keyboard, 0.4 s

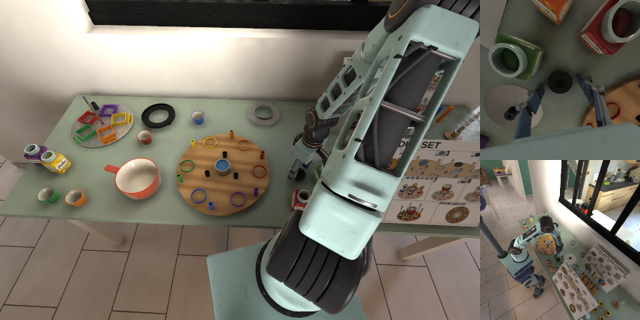R 222 718 439, 0 100 0, -71 -1 -70, 80. Base. Camera 750, 0 83 56, 100 0 0

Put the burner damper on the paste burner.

> x47
